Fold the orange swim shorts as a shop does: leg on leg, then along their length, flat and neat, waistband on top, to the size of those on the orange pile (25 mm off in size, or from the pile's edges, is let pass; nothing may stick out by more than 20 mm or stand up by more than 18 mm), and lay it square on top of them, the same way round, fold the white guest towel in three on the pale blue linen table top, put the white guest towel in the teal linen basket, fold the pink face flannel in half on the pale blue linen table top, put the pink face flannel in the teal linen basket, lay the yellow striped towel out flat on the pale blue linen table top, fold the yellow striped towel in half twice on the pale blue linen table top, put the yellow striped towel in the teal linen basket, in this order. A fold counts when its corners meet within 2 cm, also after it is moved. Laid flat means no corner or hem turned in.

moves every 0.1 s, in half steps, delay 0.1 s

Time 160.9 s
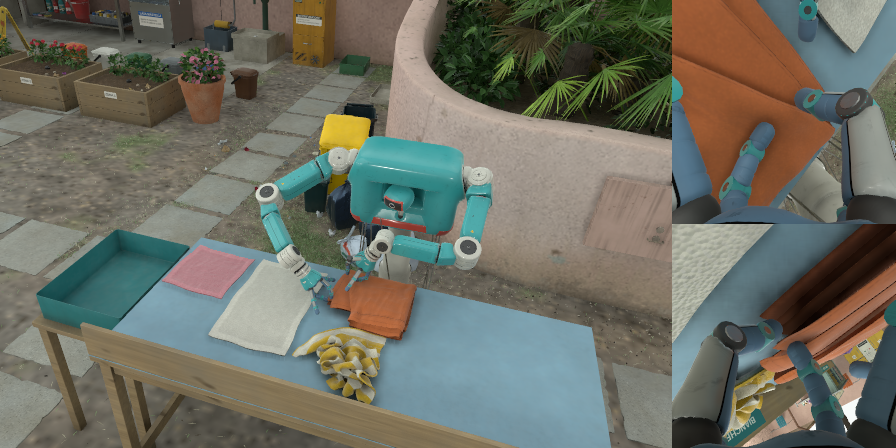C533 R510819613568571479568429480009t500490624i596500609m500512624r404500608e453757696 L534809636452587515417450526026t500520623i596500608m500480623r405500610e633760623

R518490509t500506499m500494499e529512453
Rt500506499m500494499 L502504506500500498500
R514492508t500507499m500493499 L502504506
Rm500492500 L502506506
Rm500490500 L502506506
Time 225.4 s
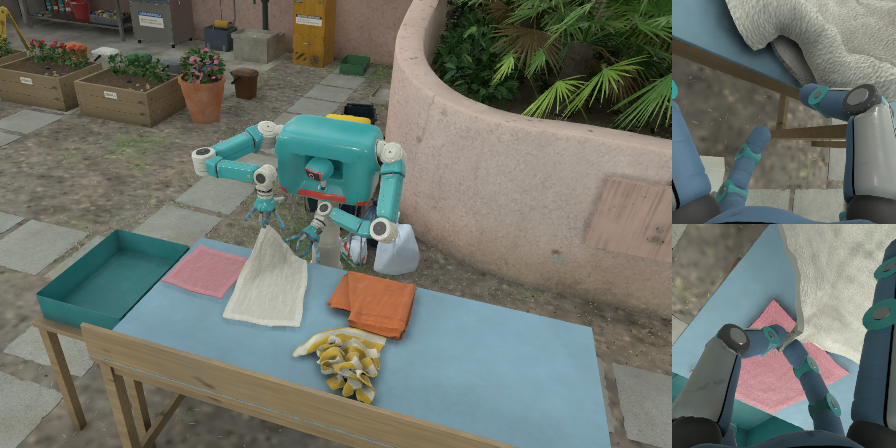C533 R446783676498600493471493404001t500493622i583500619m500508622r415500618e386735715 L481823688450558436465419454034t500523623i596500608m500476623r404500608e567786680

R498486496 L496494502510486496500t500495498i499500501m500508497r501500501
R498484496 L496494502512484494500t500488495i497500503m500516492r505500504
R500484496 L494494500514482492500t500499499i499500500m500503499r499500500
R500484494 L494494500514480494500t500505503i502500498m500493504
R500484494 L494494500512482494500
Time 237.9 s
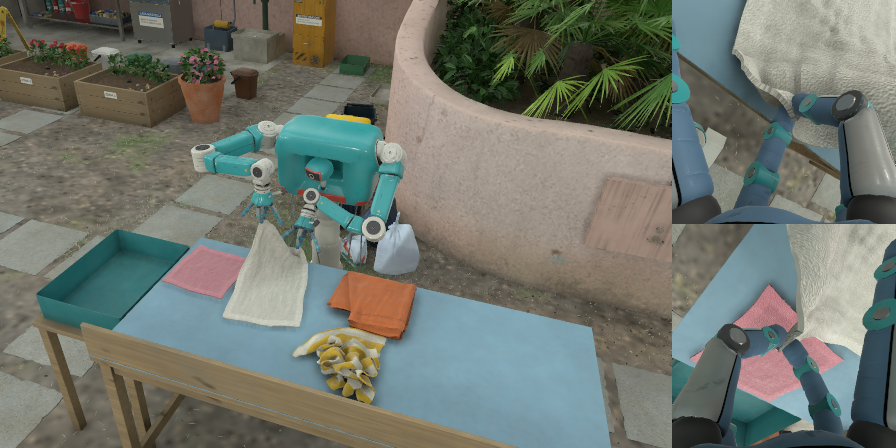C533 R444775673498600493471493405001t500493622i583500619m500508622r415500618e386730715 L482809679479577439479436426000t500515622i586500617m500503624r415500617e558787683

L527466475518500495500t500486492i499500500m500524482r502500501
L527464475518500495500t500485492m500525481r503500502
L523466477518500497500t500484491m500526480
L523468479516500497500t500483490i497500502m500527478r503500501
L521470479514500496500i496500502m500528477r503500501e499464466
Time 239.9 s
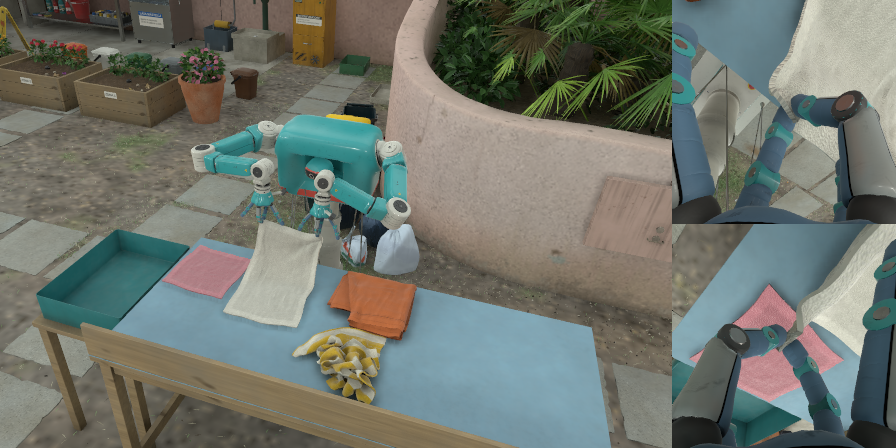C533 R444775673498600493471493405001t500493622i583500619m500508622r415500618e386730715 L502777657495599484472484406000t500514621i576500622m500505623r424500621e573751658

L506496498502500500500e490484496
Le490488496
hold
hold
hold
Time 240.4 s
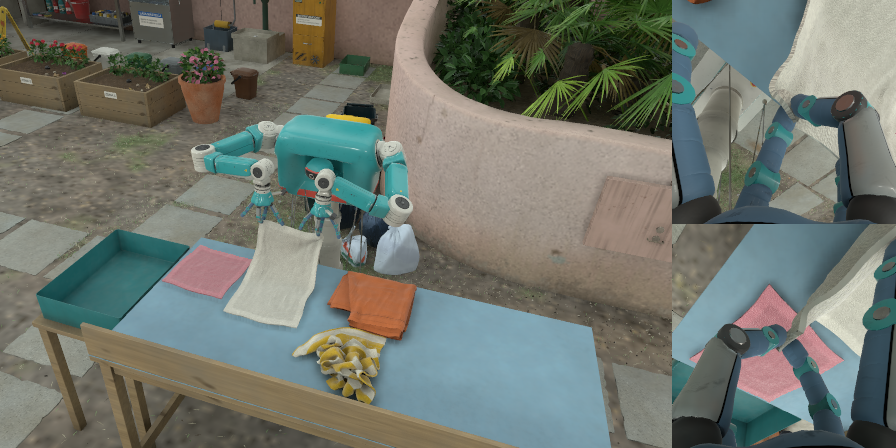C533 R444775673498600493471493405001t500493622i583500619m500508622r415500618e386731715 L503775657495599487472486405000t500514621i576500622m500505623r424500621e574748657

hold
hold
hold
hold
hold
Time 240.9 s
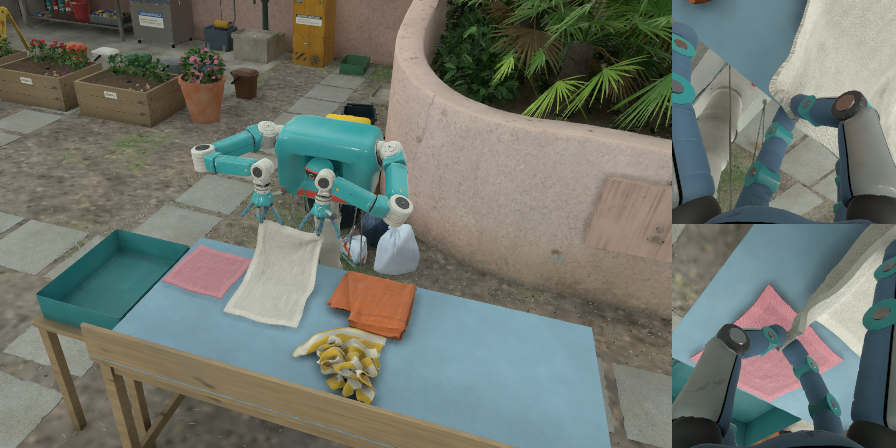C533 R444775673498600493471493405001t500493622i583500619m500508622r415500618e386730715 L503775657495599487472486405000t500514621i576500622m500505623r424500621e574748657

R502506502 L504506504500498500500
R502512502 L506512508e492492498
R502518502 L506518510502498500500e494490498
R502520502 L508520510502496500500e496490498
R502522504502500500500 L508524512502496500500e498492498
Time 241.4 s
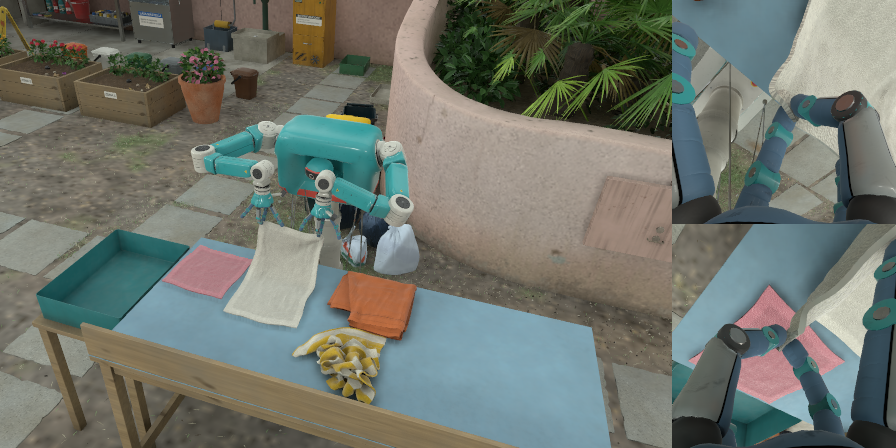C533 R444777673498600493471493405001t500493622i583500619m500508622r415500618e386732715 L503777658496599487473486405000t500514621i576500622m500505623r424500621e575747657

R502524504 L506526512502496500500e496494498
R502524502 L504526508504496500500e494496498
R500524502502500500500 L504524506504496500500e494496498
R500522502 L504522504502494500500e494494498
R502518500 L504518504502494502500e494492498
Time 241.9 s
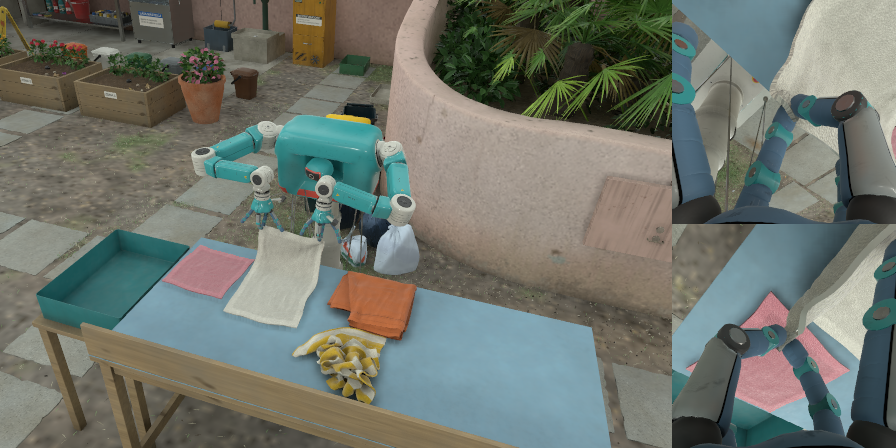C533 R443784674498600495471494404001t500493622i583500619m500508622r415500618e386735715 L504784660496599490476489403000t500514621i576500622m500505623r424500621e577747656

R502516500502500500500 L504516502504494502500e494490498
R502514500 L504514498504494500500e488492498
R498510492502500498500 L500510490506490500500e488494498
R495508482504498498500 L497508482508488502500
R495508472504498498500 L495508472508486502500
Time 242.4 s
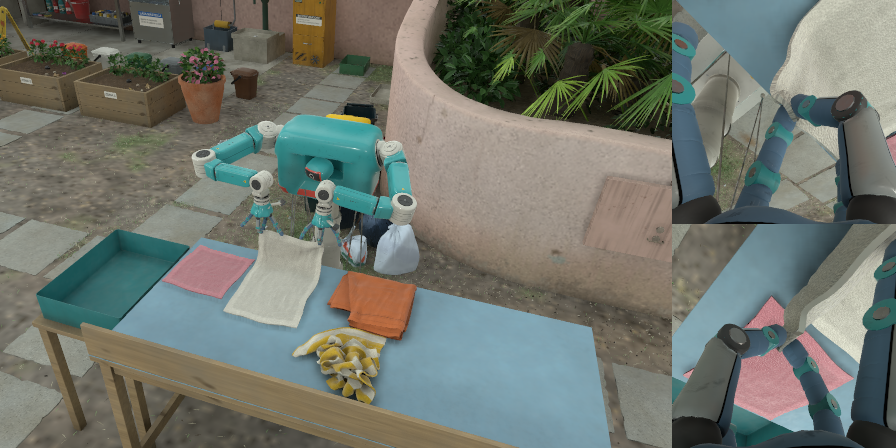C533 R443788673499600497471496404001t500493622i583500619m500508622r415500618e386737716 L504788659496600493483493402000t500514621i576500622m500505623r424500621e578745656

R495508468504500500500 L493508468508486502500
R495508468504500500500 L493508468508486502500
R495508468504498500500 L493508468508486502500
R495508468504498498500 L493508468508486502500
R495508466506500498500 L493508466508486502500
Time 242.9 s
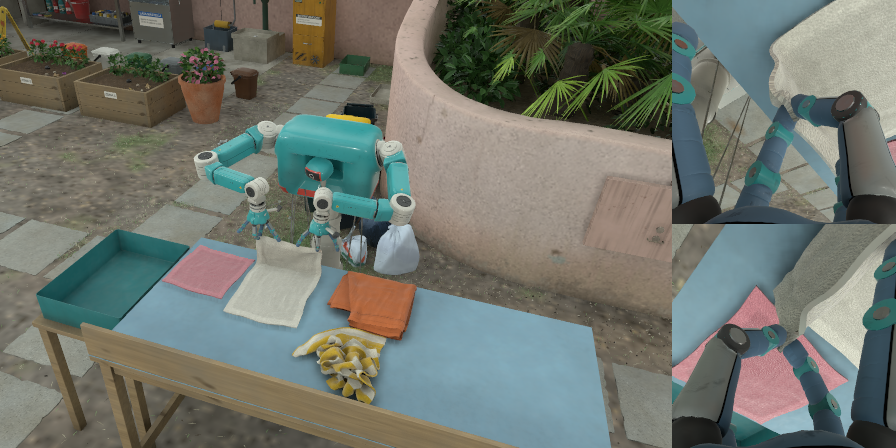C533 R441790664500600501472501404001t500493622i583500619m500508622r415500618e389738713 L501790651496600501496501400000t500514621i576500622m500505623r424500621e577746656

R493510466 L493510466508486502500
R493510466504500500500 L493510466508486502500
R493510468504498500500 L493510468508484502500
R495512470504498500500 L493512468508484502500
R495516472504500500500 L493514470508486502500
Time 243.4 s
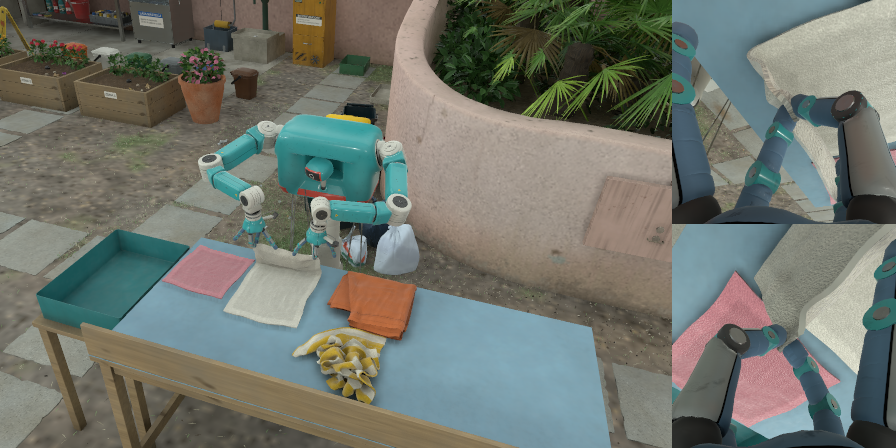C533 R438792655501600506473506404001t500493622i583500619m500507622r415500618e394739709 L499792642494599508510509401000t500514621i576500622m500505623r424500621e573747657

R497518474504500498500 L493516474508486502500
R497520474504500498500 L495520474508484502500
R495524474504498500500 L495524474508484502500
R497526476504498500500 L497528476508484502500
R497528478504500498500 L497528478508484502500
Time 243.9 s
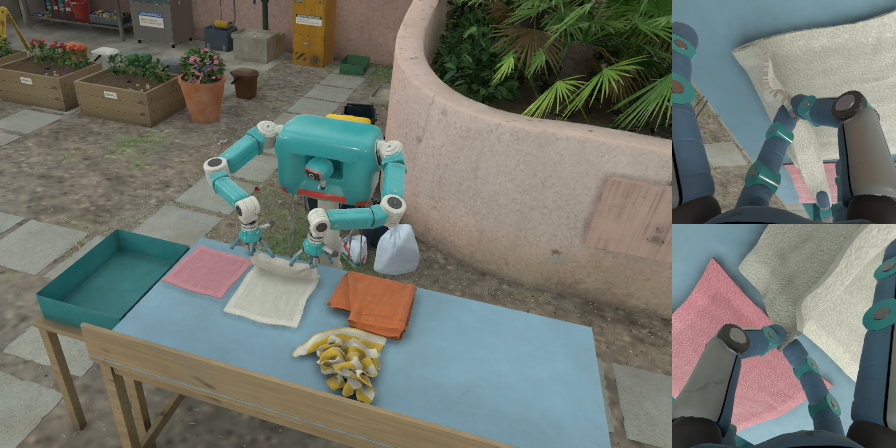C533 R436797647502599510474510404001t500493622i583500619m500507622r415500618e401741705 L496797634491598515524517404000t500514621i576500622m500505623r424500621e568748657

R497528480504500498500 L497528478508484502500
R497528482504500500500 L495528480508486502500
R497528482504500500500 L497528484508486502500
R499528484504498500500 L498526486506488502500
R500528486 L500528486506490502500
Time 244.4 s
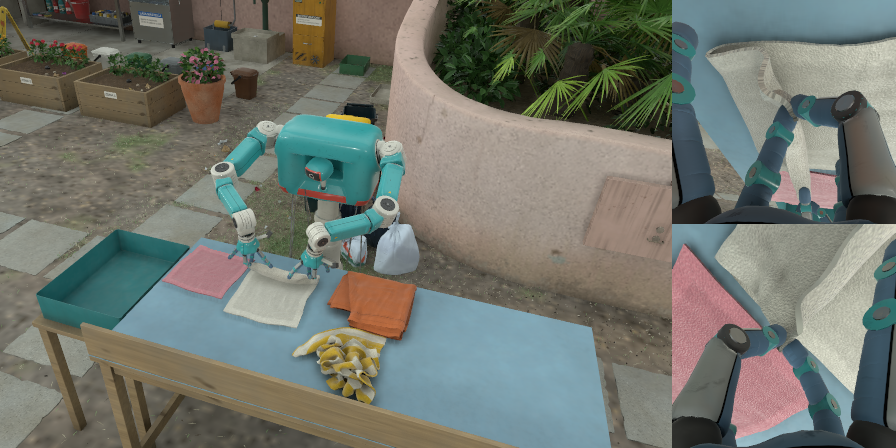C533 R435805641504599515474515405001t500493622i583500619m500507622r415500618e408744701 L494804628487597522537525411000t500514621i576500622m500505623r424500621e562751659

R500528488502500500500t500512493 L500528488506490502500
R498530490502500498500 L500528490504490502500
R500528490502500498500 L502528490504490500500
R500526492502500500500 L502526492506490500500
R502524494504498500500 L502524494506490502500
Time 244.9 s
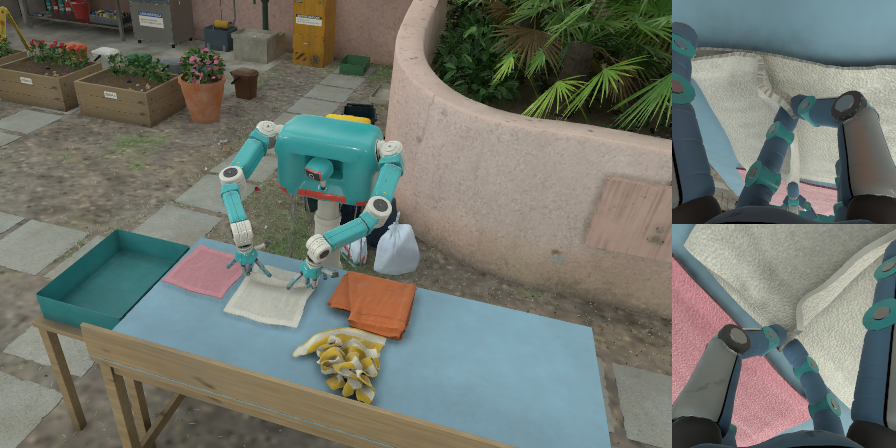C533 R434812638505598517475518405001t500493622i583500619m500508622r415500618e417747698 L493812624484595526545530416000t500514621i576500622m500506623r424500621e555752661

R502522496 L502522498504492502500
R502520500 L504520502
R500518502 L504516502500496500500
R502516504500500500500 L504514502
R504512504502500500500 L504512504502498500500
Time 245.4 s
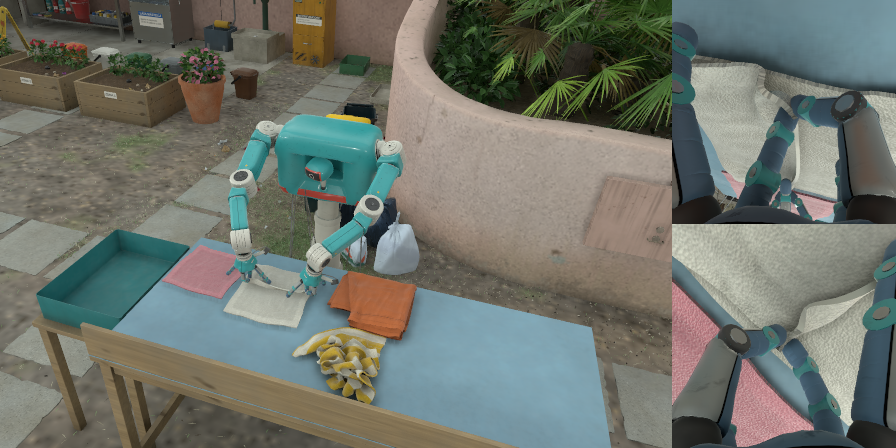C533 R433818636505598520476520405001t500493622i583500619m500507622r415500618e427748696 L493818622482594528550534420000t500514621i576500622m500506623r424500621e548752663

R502510506 L506510508e413468535
Re528500497 L506506510e441478524
L508502510e498502502
R504500508 Le524510489
R504500508 L514502508500498500500
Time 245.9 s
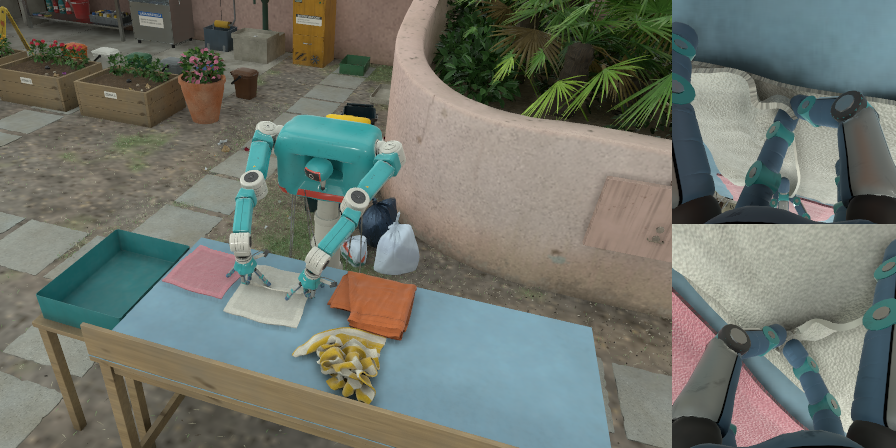C533 R433820636505598520476521405001t500493622i583500619m500507622r415500618e437748695 L492820621482594529550535421000t500514621i576500622m500506623r424500621e537749667

L508500510
hold
hold
hold
hold
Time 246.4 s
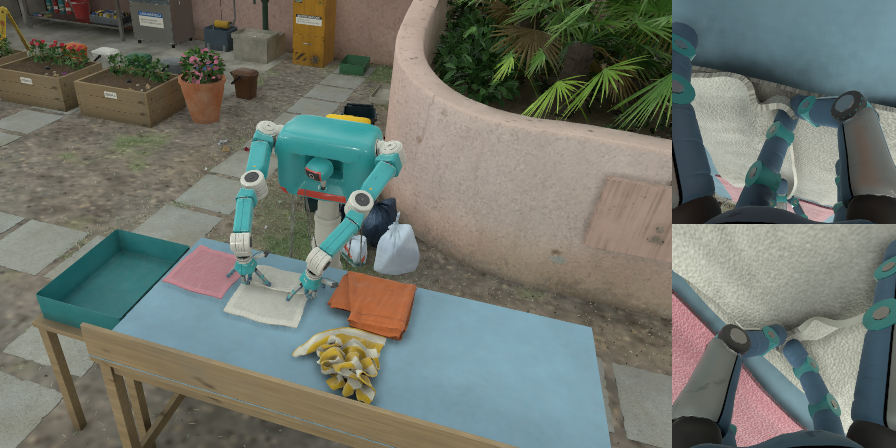C533 R433820636505598521476521405001t500493622i583500619m500507622r415500618e437748695 L492820621482594529551535421000t500514621i576500622m500506623r424500621e539750666

hold
hold
hold
hold
R502498508
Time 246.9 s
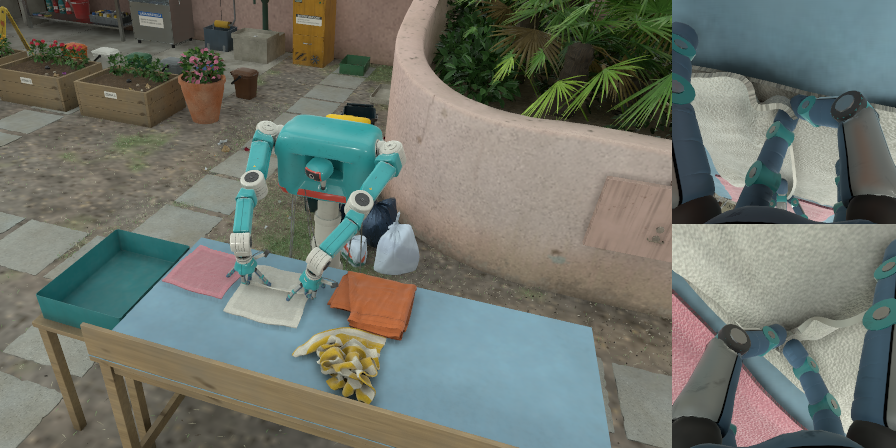C533 R433820636505598521476521405001t500493622i583500619m500507622r415500618e437748695 L492820621482594529551535421000t500514621i576500622m500506623r424500621e539750666

R502498506
hold
hold
hold
hold
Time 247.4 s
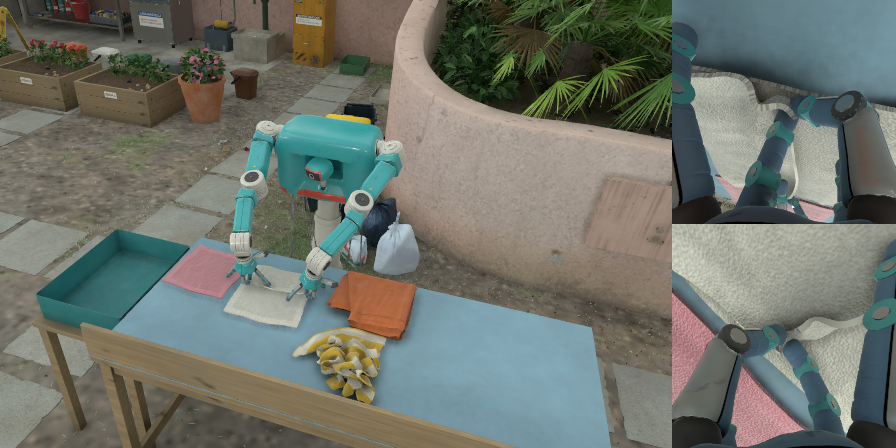C533 R433820635505598520476521405001t500493622i583500619m500507622r415500618e437748695 L492820621482594529551535421000t500514621i576500622m500506623r424500621e539750666

hold
R500498508
hold
R500498506498502500500
hold
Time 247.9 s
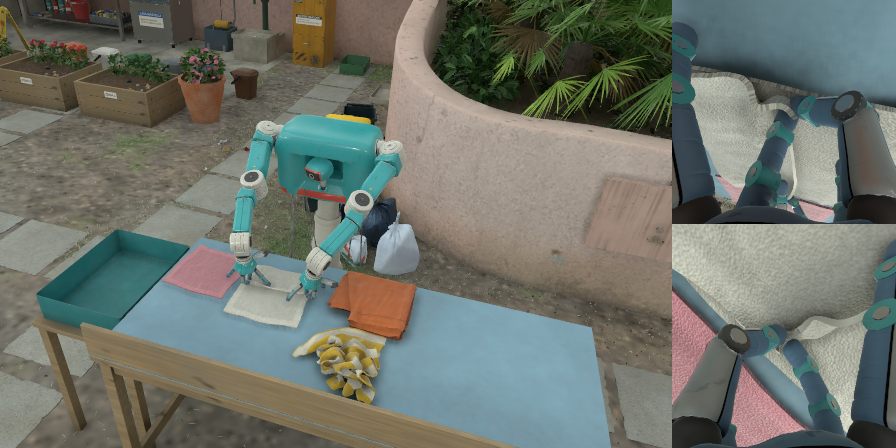C533 R433820635505598520476521405001t500493622i583500619m500507622r415500618e437748695 L492820621482594529551535421000t500514621i576500622m500506623r424500621e539750666

hold
Re490520506
R502500510e488528510
Re486530510
Re490530510
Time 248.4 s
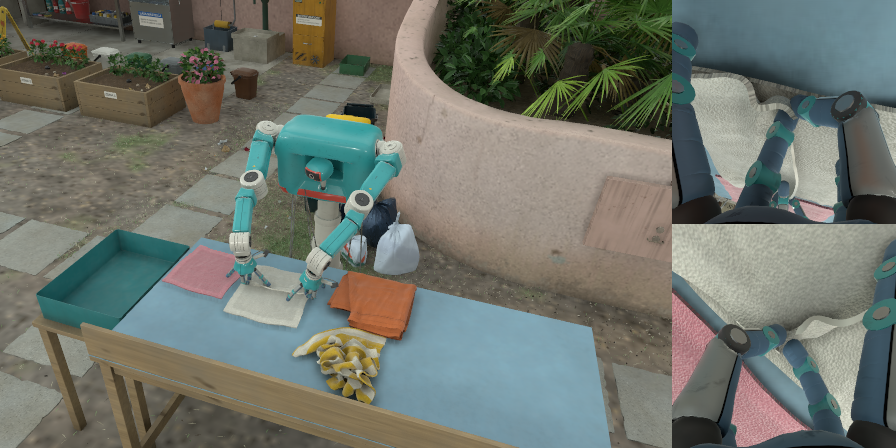C533 R433820635505598520475521405001t500493622i583500619m500507622r415500618e436748695 L493820621482594529551535421000t500514621i576500622m500506623r424500621e539750666

Re494528510
Re494528510
Re530494497
hold
hold
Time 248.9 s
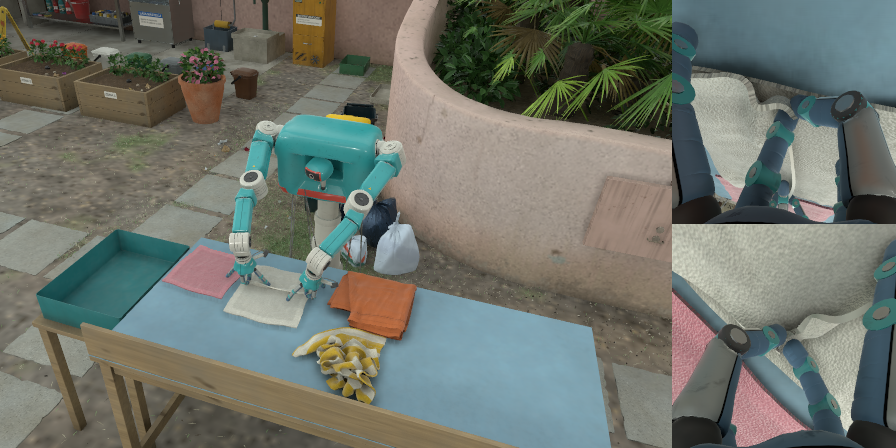C533 R432820635505598520475521405001t500493622i583500619m500507622r415500618e439748695 L492820621482594529551535421000t500514621i576500622m500506623r424500621e538750667

Rt500511493i503500498m500484490e452510504 Lt500482489m500528475
Rt500505496i506500496m500491494r496500497e422516508 Lt500488494i507500497m500514487r493500497
R502498510t500496499i506500495m500502499 Lt500498500i514500492m500491500r486500492
R499498516t500492501i510500492m500508501r491500493 Lt500504502i516500491m500479501r489500493
Rt500492501m500509502r491500493 Lt500506503i513500491m500474502r489500492
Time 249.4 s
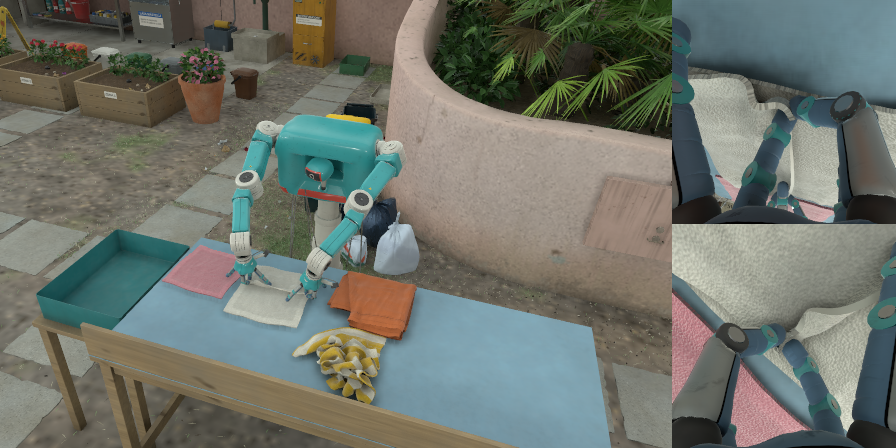C533 R433820636505598520475520405003t500492622i587500616m500508621r414500617e430749696 L492820621482594529551535421000t500513621i582500619m500503623r418500619e538750667

R506498510m500508502 Li509500493m500480499r491500493
Rm500503501 Lm500491500
R502500508i505500496r497500497 Lt500500499m500499500r496500497
Rt500501500i505500496r498500498
Rt500501500i503500497 Lr499500499
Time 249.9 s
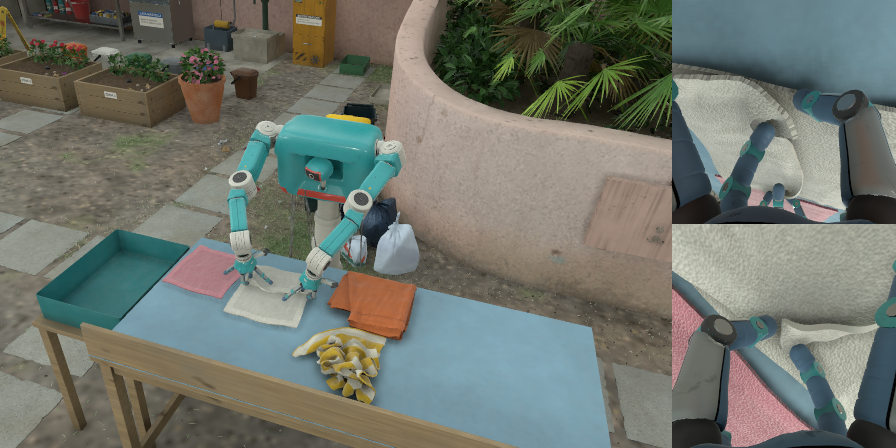C533 R433820637505598520475520405019t500484623i592500612m500516623r405500610e426750697 L492820621482594529551535421024t500518623i596500609m500481623r405500609e538749667

Ri502500498r497500498 Lt500500501
Ri502500498 Lt500500501
Rm500500501r499500499
hold
Ri503500497
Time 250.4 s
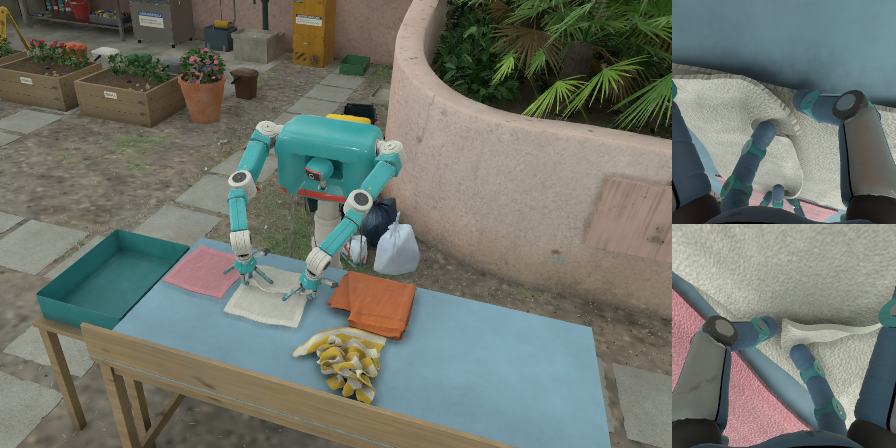C533 R433820637505598520475520405018t500485623i594500611m500516623r404500608e425750697 L492820621482594529551535421022t500518623i596500609m500482623r404500609e538749667

R502498506i503500497
hold
hold
hold
R502500504498500502500 L506498508496500498500e522510491
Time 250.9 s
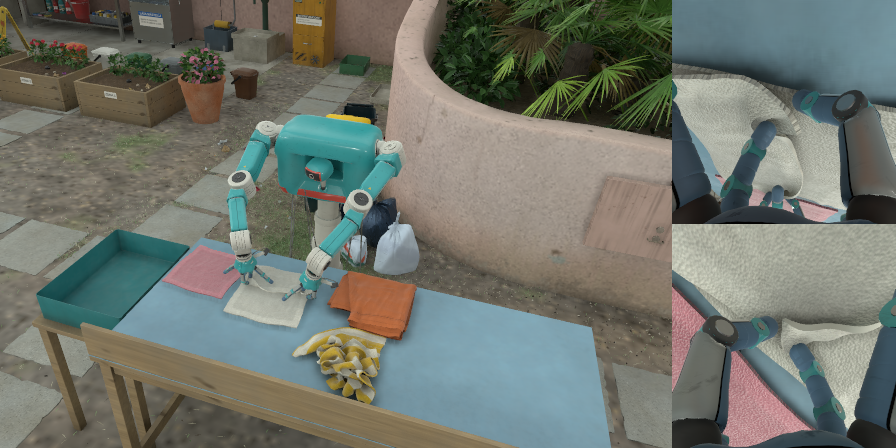C533 R433820637505598520475520405018t500485623i594500610m500516624r404500609e425750697 L492820621482594529551535421022t500518623i596500609m500482623r404500608e538749667

R502498502494500502500m500501499 L506498508494500496500e534512489
R502498500492500502500 L508500506490500494500e522510493
R500498496492500502500 L504498502488498494500
R498500494490500504500m500500501 L502498500486500492500
R500498492488500504500 L504498496484500491500
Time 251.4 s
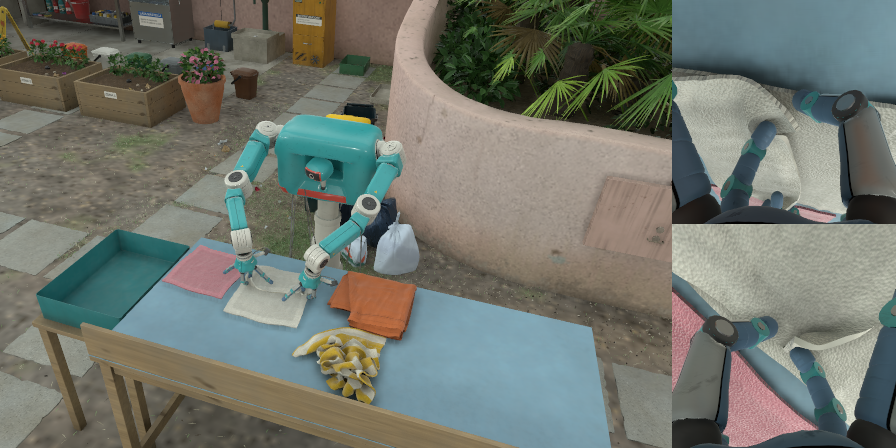C533 R433820636504599515475515404018t500485623i594500610m500516623r404500609e421750698 L492820620486596522553527419022t500518623i596500609m500482623r404500608e546753664

R498498492488500502500m500499500 L500498496486500492500
R498498490488500502500 L500498496488500492500
R497500484490500502500 L500498492490500494500
R497500480492500502500 L502500490492500496500
R497498482494500502500 L506500494494500496500
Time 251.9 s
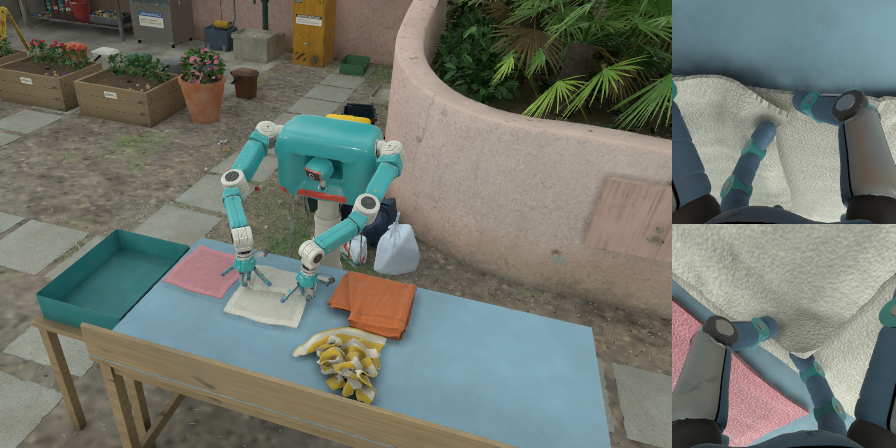C533 R431819632501600504475505403017t500485623i594500610m500515623r404500609e418750699 L492820617493599510554513417022t500518623i596500609m500482623r404500608e545752664

R498498486494500502500 L506498496494500496500
R500498492494500502500 L504496500496502496500
R500496498 L502494504496504496500
R500492502498500500500 L502490508496506498500
R502486504 L508486508494506500500
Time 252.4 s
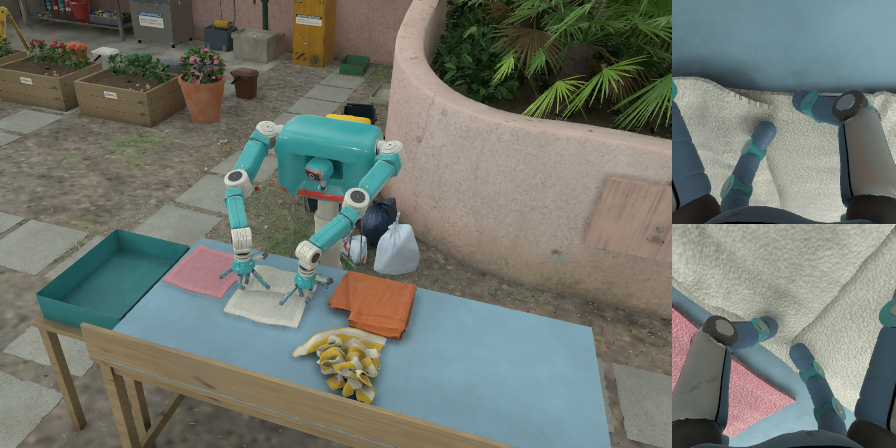C533 R430819627500600500475500403017t500485623i594500610m500515623r404500609e421750698 L491820614497600506553507416022t500518623i596500609m500482623r404500608e535748668

R504482506 L510482510496506500500
R504478508 L508480512496508498500
R500474510 L502474512496508498500e506482492
R500472512 L504472512496508498500
R506472512 L506472510498508500500
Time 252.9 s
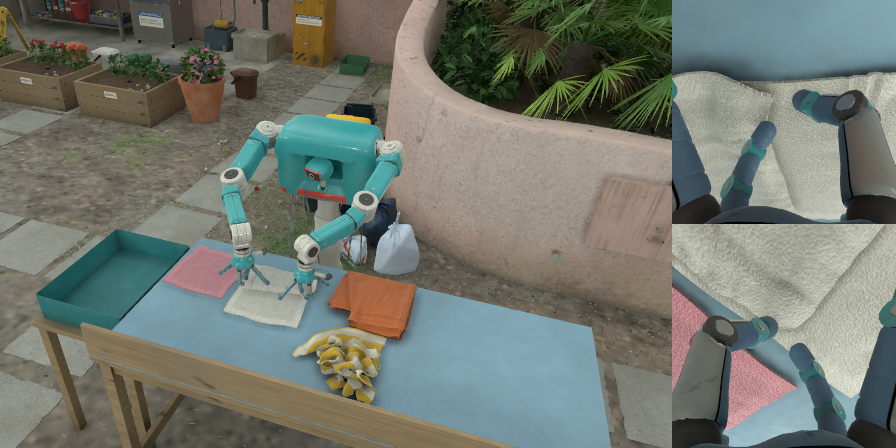C533 R430814628500600499475499403017t500485623i594500610m500515623r404500609e417748699 L491815614499600502547502412022t500518623i596500609m500482623r404500608e545748663

R506474512 L504476512498506500500
R502478512 L502480512498504500500
R504484510 L504484510
R504492508 L504492506500502500500
R502498504
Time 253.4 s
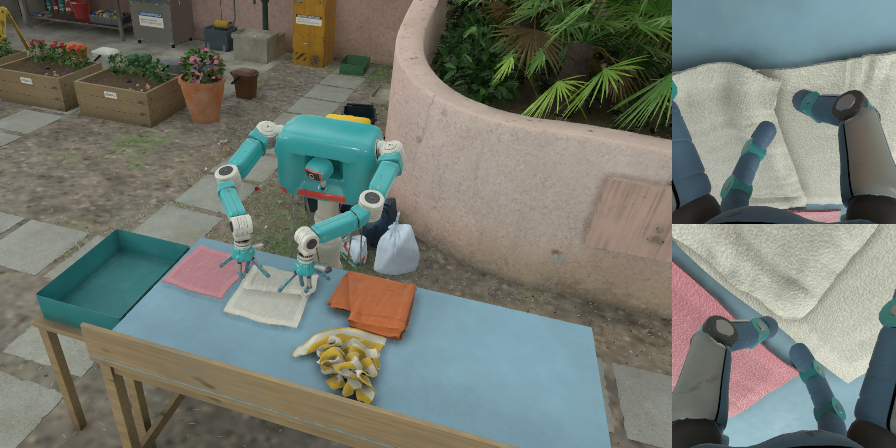C533 R431807630500600499475499403017t500485623i594500610m500515623r404500609e412746700 L491809616500600500543500410022t500518623i596500609m500482623r404500608e550746661

hold
hold
hold
hold
L504500506
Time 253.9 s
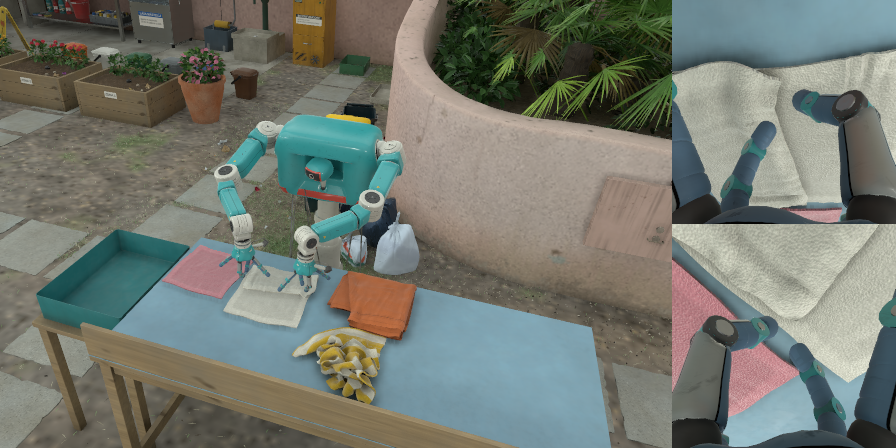C533 R431807631500600499475499403017t500485623i594500610m500515623r404500609e411745700 L491808616500600500542500409022t500518623i596500609m500482623r404500608e549746661

hold
hold
hold
R504500504t500491500m500509500 L504500506
Rt500483500m500517500 L504502508
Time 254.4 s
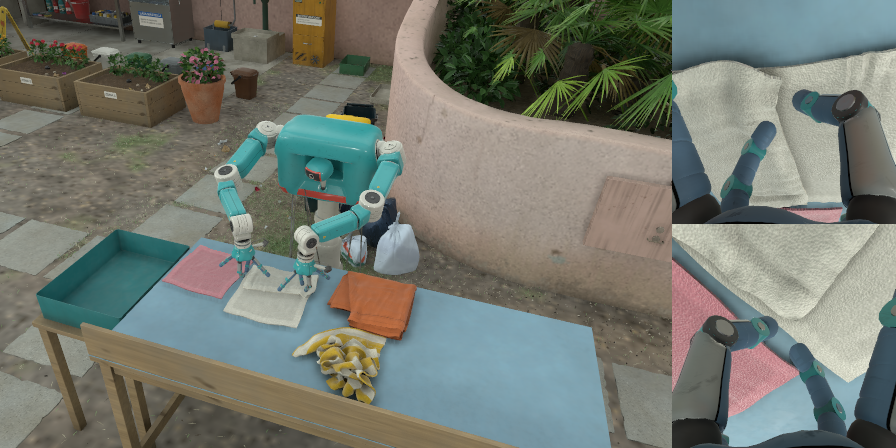C533 R431807631500600499475499403017t500485623i594500610m500515623r404500609e411745700 L491808616500600500542500409022t500518623i596500609m500482623r404500608e550746660

R504502504t500478500m500524500 L504504508
R506504504t500474500m500527500 L502504508
R508506506502498500500t500473500m500528500 L500506510
R508506506t500480500m500521500 L500506512
R506506506 L502506512
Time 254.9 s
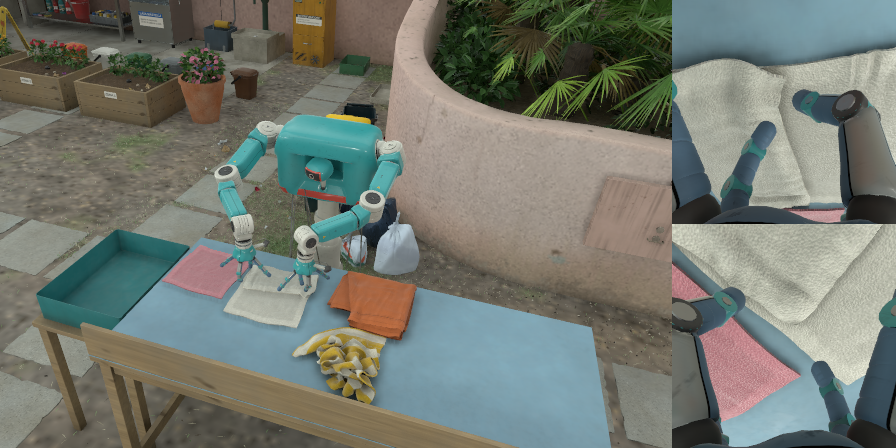C533 R432808631500600500475500403081t500452623i594500610m500546624r404500609e412746700 L490809617500600500542500409022t500518623i596500609m500482623r404500608e550746660

R506506506 L502508510
R506506506 L502508510
R506508506502500500500 L500508510
R506508506 L502508510
R506508504 L502508510
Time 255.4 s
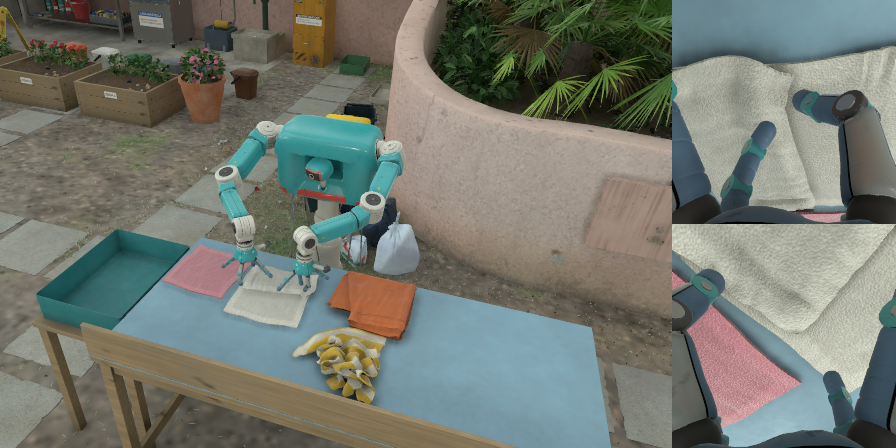C533 R433809632500600501475501403104t500441623i594500610m500558624r404500609e412747700 L490811619500600500542500409022t500518623i596500609m500482623r404500608e550748661

R506508504500498500500 L502508508
R506510504 L502510508
R506510504 L502510510
R506510504502500500500 L502510510
R504510504 L502510508
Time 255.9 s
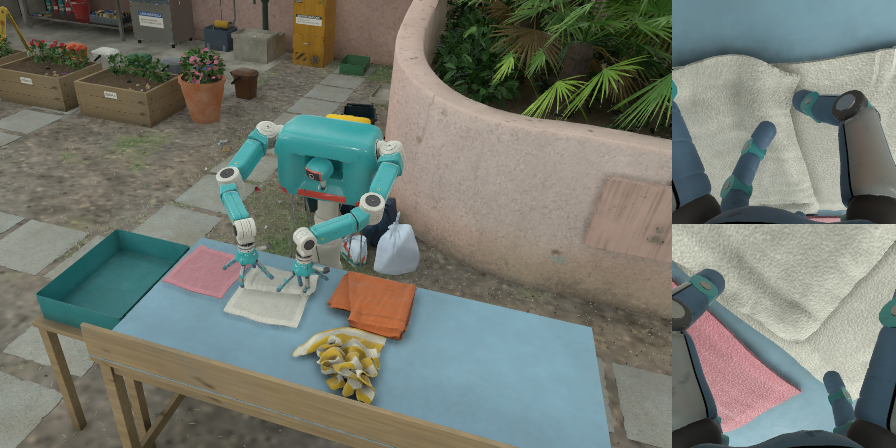C533 R434812632500600501476501403104t500441623i594500610m500558624r404500609e413748700 L489813621500600500542500409022t500518623i596500609m500482623r404500608e551749661

R504512504502498500500 L504510506
R504512504 L504510506
R504512504 L504510506
R502512504 L502510506
R502512504 L504510506
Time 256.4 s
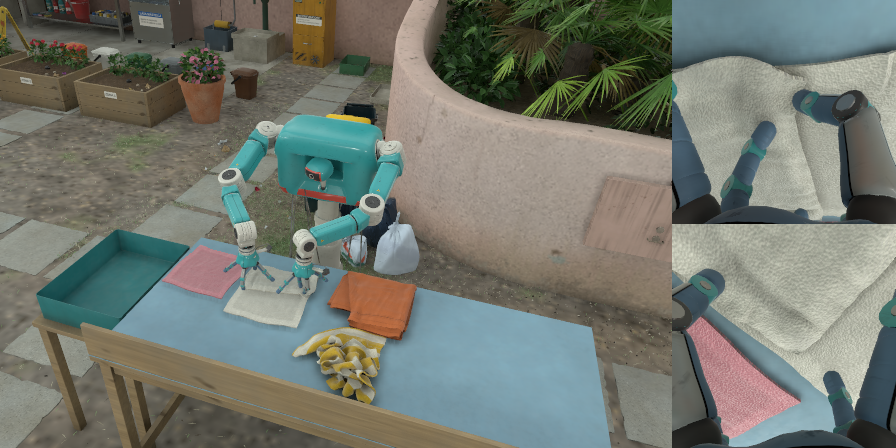C533 R434815633501600503477503403104t500441623i594500610m500558624r404500609e415749700 L489816622500600500542500409022t500518623i596500609m500482623r404500608e550751662

R502512502 L504512506
R504512502 L506512504
R502514502500500500500 L504512504
R500514502 L504512504
R502514504 L504510506
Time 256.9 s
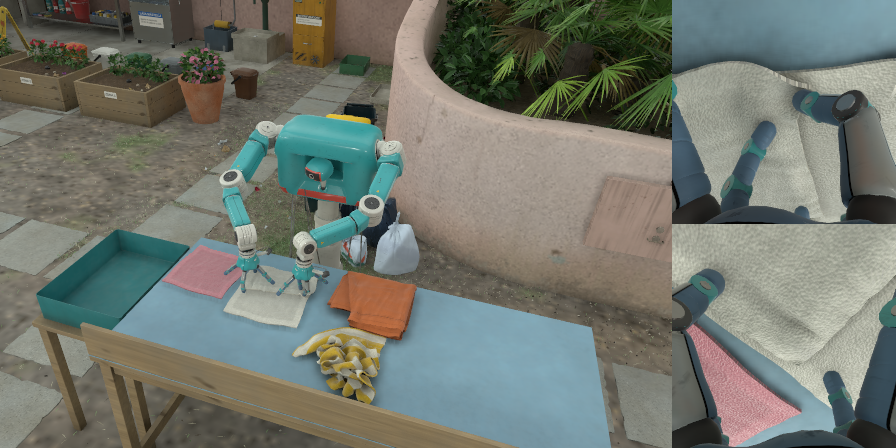C533 R434818633501600503477503403104t500441623i594500610m500558624r404500609e416751700 L489819622500600500542500409022t500518623i596500609m500482623r404500608e550752662

R504512504 L504508506
R504510504 L504506504
R502506502 L504506504
R502504502
hold
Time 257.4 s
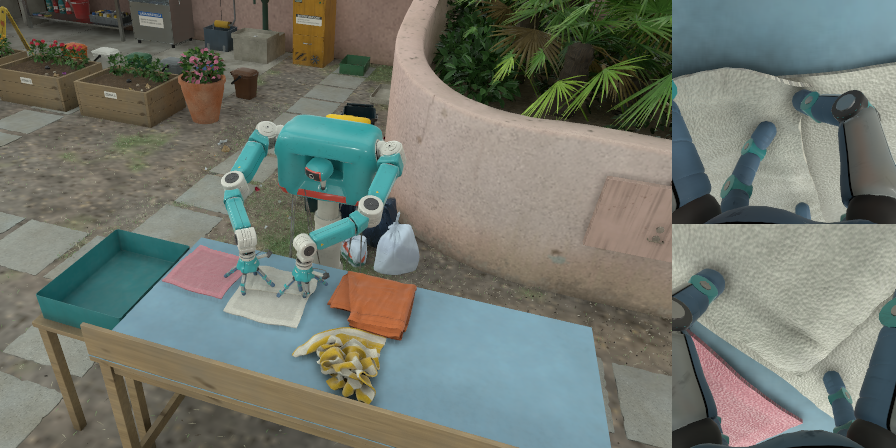C533 R434821633501600503477503403104t500441623i594500610m500558624r404500609e418753700 L489821622500600500542500409022t500518623i596500609m500482623r404500608e550753663

hold
hold
R502502504 Lt500500499
R502504504 L504504502
R502506502
R502506502 L504504504
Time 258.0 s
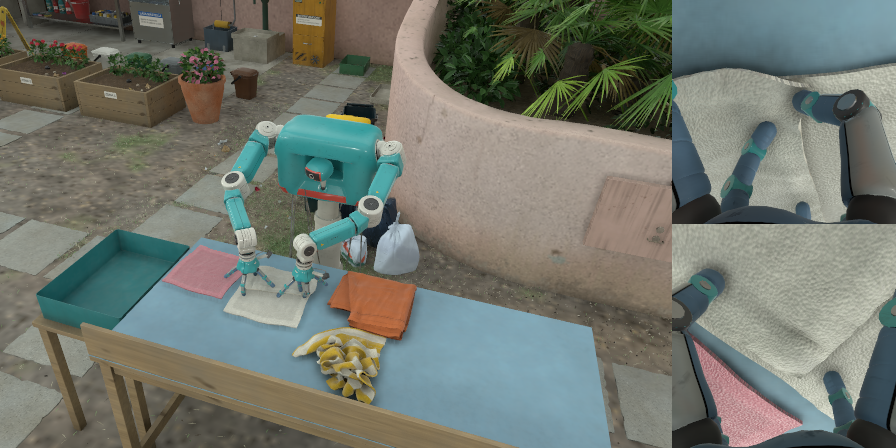C533 R434822633501600503477503403104t500441623i594500610m500558623r404500609e418753700 L489821622500600500542500409022t500518623i596500609m500482623r404500608e549753663

hold
Rt500501500 Lt500500501
R502504504500500500500
Rm500502500
Rm500502499
